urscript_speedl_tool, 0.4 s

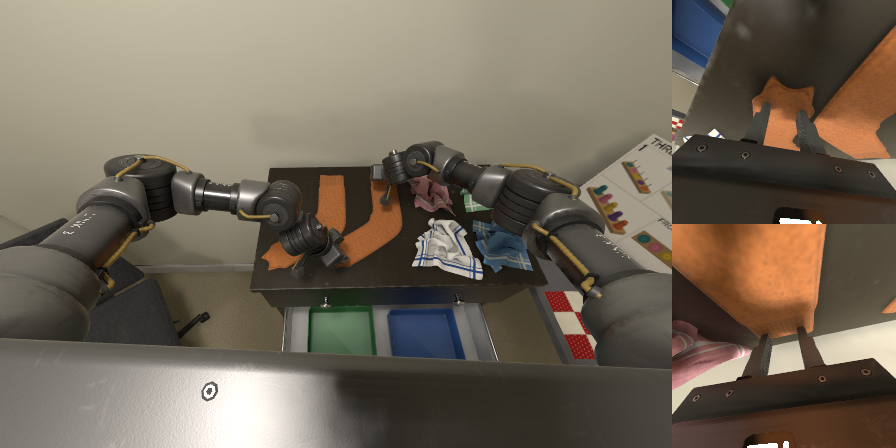R 162 642 609, 0 79 62, -100 0 0, 36. L 11 642 324, 39 88 26, -55 0 83, 36. Base. Camera 1051, 0 84 54, 100 0 0

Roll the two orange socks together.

speedl(in_tool([0.006, -0.001, 0.010, 0.00, 0.00, 0.00]), a=5) # right
rq_move(176) # right
speedl(in_tool([0.007, -0.002, 0.013, 0.00, 0.00, 0.00]), a=5) # left
rq_move(178) # left
set_base([0.000, 0.000, 0.000])
